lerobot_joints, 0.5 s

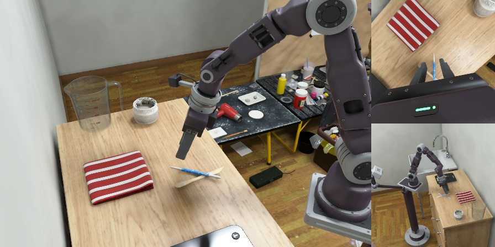R joints -18 19 -12 116 11 28 165, 507 22 82, 30 7 -95, 23 -97 0, 40. Camera 238 624 641, 32 -74 -59, -92 -39 -1
{"j1.pos": -18.4, "j2.pos": 19.1, "j3.pos": -11.8, "j4.pos": 115.8, "j5.pos": 11.4, "j6.pos": 28.2, "j7.pos": 165.2, "grip.pos": 36}

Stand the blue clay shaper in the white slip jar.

{"j1.pos": -29.5, "j2.pos": 25.4, "j3.pos": -24.3, "j4.pos": 112.3, "j5.pos": 16.3, "j6.pos": 33.4, "j7.pos": 173.2, "grip.pos": 36}
